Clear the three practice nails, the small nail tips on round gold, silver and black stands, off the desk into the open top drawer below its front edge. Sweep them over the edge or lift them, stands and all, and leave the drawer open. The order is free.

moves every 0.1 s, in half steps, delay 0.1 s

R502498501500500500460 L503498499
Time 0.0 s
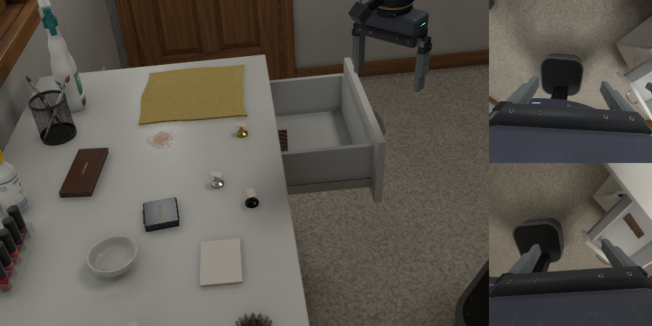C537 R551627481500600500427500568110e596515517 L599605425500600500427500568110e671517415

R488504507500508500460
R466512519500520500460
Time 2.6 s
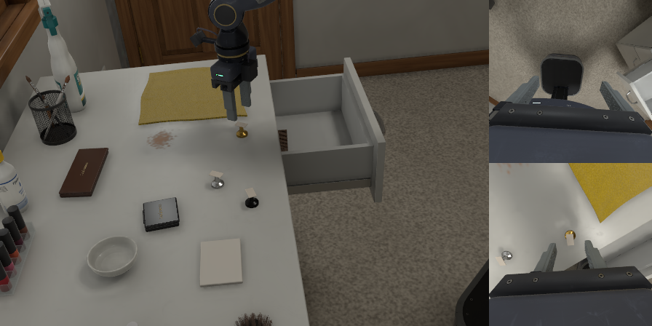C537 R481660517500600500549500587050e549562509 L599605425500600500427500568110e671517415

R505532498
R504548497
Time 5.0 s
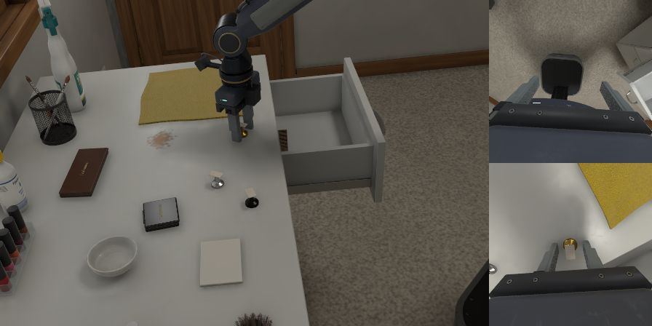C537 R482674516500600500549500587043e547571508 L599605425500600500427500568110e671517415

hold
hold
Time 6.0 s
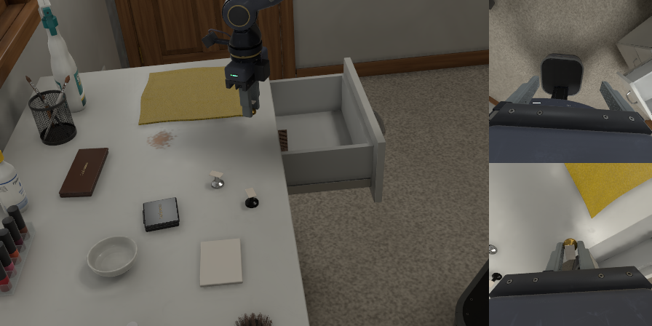C537 R489661521500600500544500590024e552556511 L599605425500600500427500568110e671517415

R594504562500486500500
R589522560500486500500
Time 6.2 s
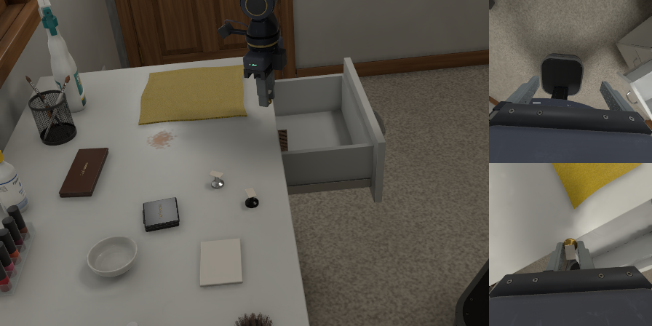C537 R496660526500600500540500592024e556549515 L599605425500600500427500568110e671517415

R583544554500486500500
R569570545501486498500
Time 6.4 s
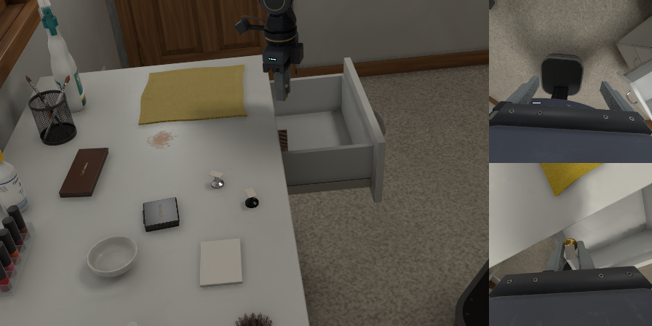C537 R508662534499600500534500594024e559546520 L599605425500600500427500568110e671517415

R548586533500486500500
R534600521500486500500
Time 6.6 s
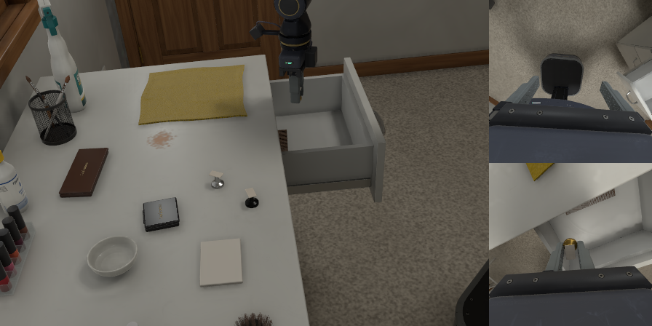C537 R515669539500600500529500596024e559547523 L599605425500600500427500568110e671517415

R519604512500488500500
R511608505500488500500
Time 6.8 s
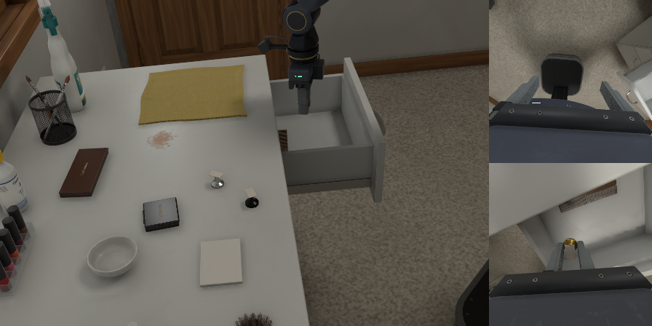C537 R518679541500600500525500597024e557553527 L599605425500600500427500568110e671517415

R504606502500486500500
R504598502501488503500
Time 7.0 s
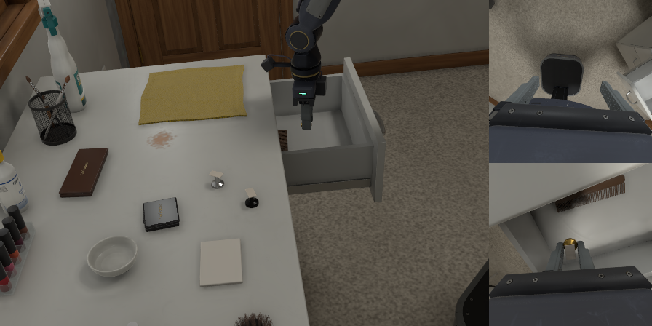C537 R519691541501600500520500598024e553562529 L599605425500600500427500568110e671517415

R503586499501492503500
R502568501
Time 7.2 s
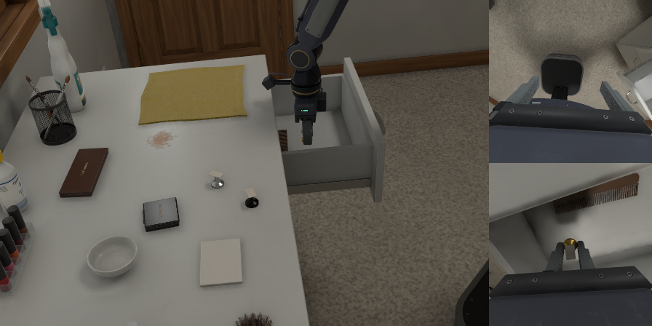C537 R520701542501600500516500599024e550571530 L599605425500600500427500568110e671517415

R500552500500498500500
R500532500
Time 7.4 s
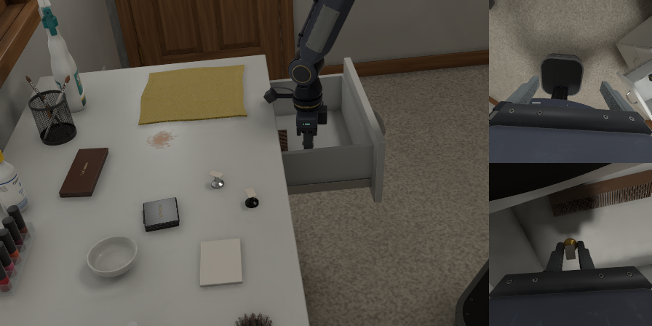C537 R520708542500600500514500599024e549578530 L599605425500600500427500568110e671517415

hold
hold
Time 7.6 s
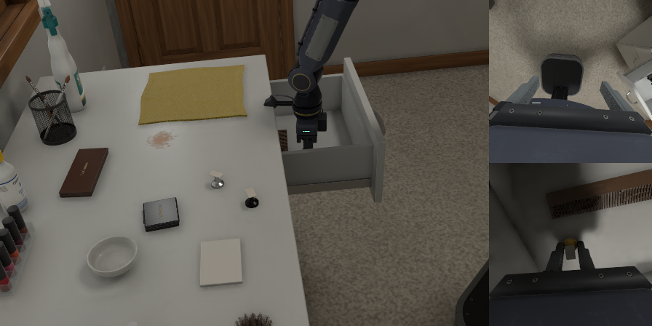C537 R520713542501600500514500599024e548582531 L599605425500600500427500568110e671517415

R503496499
R503500499
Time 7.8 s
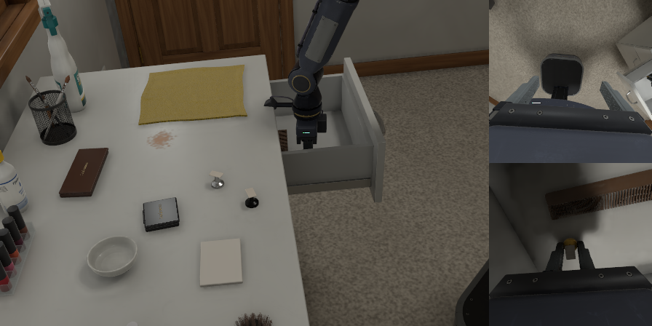C537 R519714542500600500514500599024e548583531 L599605425500600500427500568110e671517415

R502506501
R502510501
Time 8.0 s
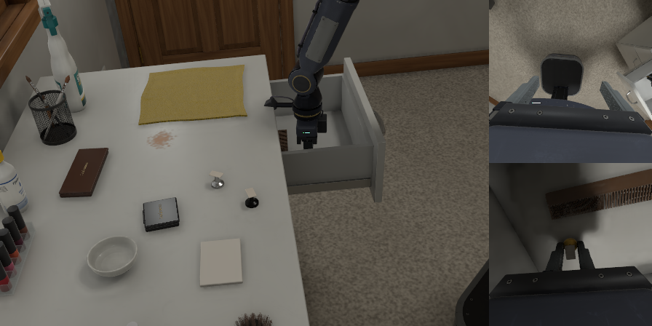C537 R519714542500600500514500599024e548583531 L599605425500600500427500568110e671517415

R503510499
R503510499
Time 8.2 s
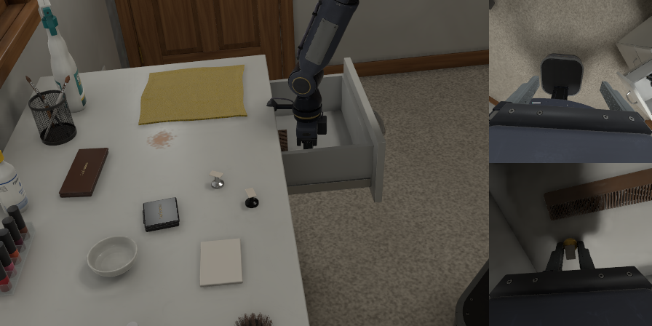C537 R520715542501600500514500599024e548584531 L599605425500600500427500568110e671517415

R502510501
R502510501
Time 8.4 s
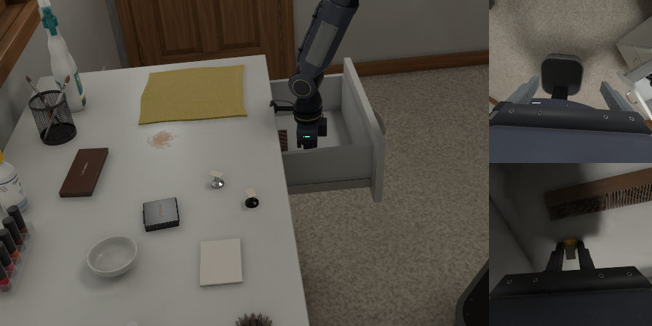C537 R520716542500600500514500599024e548585531 L599605425500600500427500568110e671517415

R502498501
hold
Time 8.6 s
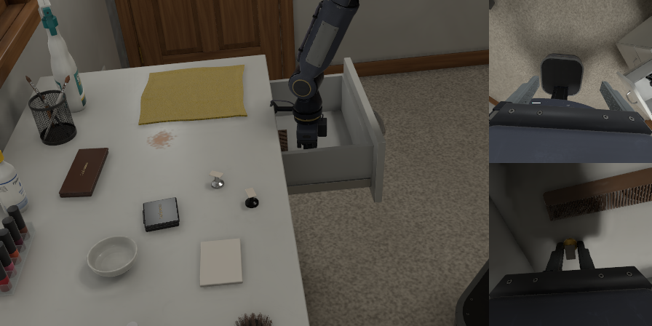C537 R520717542500600500514500599024e548586531 L599605425500600500427500568110e671517415

hold
hold
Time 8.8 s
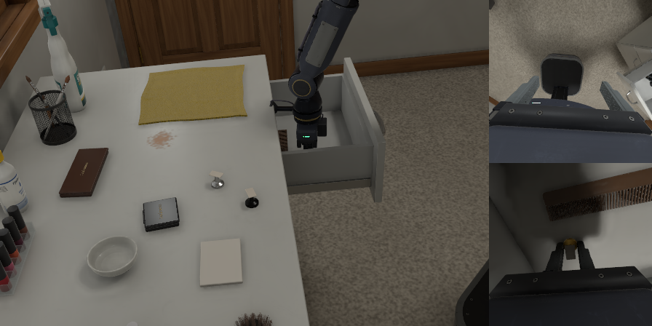C537 R520716542500600500514500599024e548585531 L599605425500600500427500568110e671517415

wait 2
R501498498500500500516
hold
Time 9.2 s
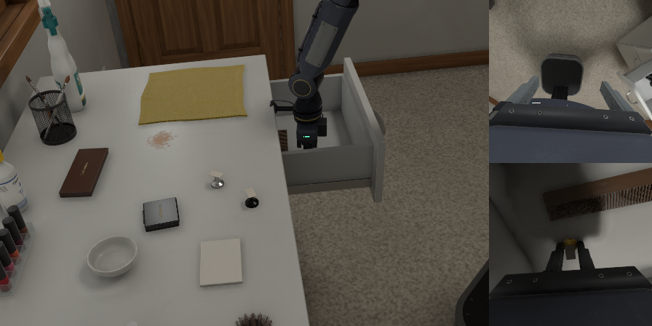C537 R520716542500600500514500599024e548585531 L599605425500600500427500568110e671517415

hold
hold
